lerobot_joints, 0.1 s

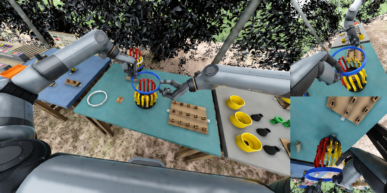R joints 79 82 -85 125 147 -32 139, 487 -36 240, 28 96 3, -36 14 -92, 17, tips 17 23 123, 26 70 125, 6 44 75, -13 40 66. L joints 51 65 -38 106 111 -69 -19, 539 126 253, -21 -18 -96, -37 92 -9, 0, tips 16 -41 123, 24 -54 125, 6 -45 64, -14 -43 56. Torso joints 679. Base. Camera 123 9 618, 61 7 -79, 11 -99 0
{"right_j1.pos": 79.2, "right_j2.pos": 82.4, "right_j3.pos": -85.1, "right_j4.pos": 125.3, "right_j5.pos": 147.1, "right_j6.pos": -32.0, "right_j7.pos": 139.1, "right_grip.pos": 18, "right_thumb_x.pos": 16.7, "right_thumb_y.pos": 23.0, "right_thumb_z.pos": 123.1, "right_index_x.pos": 25.6, "right_index_y.pos": 69.5, "right_index_z.pos": 124.8, "right_middle_x.pos": 5.6, "right_middle_y.pos": 43.6, "right_middle_z.pos": 74.7, "right_ring_x.pos": -13.1, "right_ring_y.pos": 40.4, "right_ring_z.pos": 66.3, "left_j1.pos": 51.3, "left_j2.pos": 65.4, "left_j3.pos": -37.6, "left_j4.pos": 106.1, "left_j5.pos": 111.4, "left_j6.pos": -69.4, "left_j7.pos": -19.1, "left_grip.pos": 0, "left_thumb_x.pos": 15.5, "left_thumb_y.pos": -40.6, "left_thumb_z.pos": 122.9, "left_index_x.pos": 24.1, "left_index_y.pos": -54.3, "left_index_z.pos": 124.9, "left_middle_x.pos": 5.6, "left_middle_y.pos": -44.9, "left_middle_z.pos": 63.7, "left_ring_x.pos": -13.6, "left_ring_y.pos": -43.2, "left_ring_z.pos": 56.2, "t1.pos": 679.2, "forward.pos": 0.0, "left.pos": 0.0, "turn_left.pos": 0.0}

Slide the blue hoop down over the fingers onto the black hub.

{"right_j1.pos": 79.5, "right_j2.pos": 82.0, "right_j3.pos": -85.5, "right_j4.pos": 125.5, "right_j5.pos": 146.5, "right_j6.pos": -31.2, "right_j7.pos": 139.9, "right_grip.pos": 13, "right_thumb_x.pos": 16.7, "right_thumb_y.pos": 26.0, "right_thumb_z.pos": 123.1, "right_index_x.pos": 24.6, "right_index_y.pos": 65.5, "right_index_z.pos": 124.8, "right_middle_x.pos": 5.6, "right_middle_y.pos": 43.3, "right_middle_z.pos": 74.4, "right_ring_x.pos": -13.3, "right_ring_y.pos": 40.5, "right_ring_z.pos": 65.9, "left_j1.pos": 51.3, "left_j2.pos": 65.5, "left_j3.pos": -37.6, "left_j4.pos": 106.3, "left_j5.pos": 111.5, "left_j6.pos": -69.4, "left_j7.pos": -19.0, "left_grip.pos": 1, "left_thumb_x.pos": 22.4, "left_thumb_y.pos": -54.7, "left_thumb_z.pos": 117.9, "left_index_x.pos": 23.1, "left_index_y.pos": -36.3, "left_index_z.pos": 116.0, "left_middle_x.pos": 5.6, "left_middle_y.pos": -45.0, "left_middle_z.pos": 63.7, "left_ring_x.pos": -13.4, "left_ring_y.pos": -43.3, "left_ring_z.pos": 56.2, "t1.pos": 679.2, "forward.pos": 0.1, "left.pos": 0.0, "turn_left.pos": 0.0}
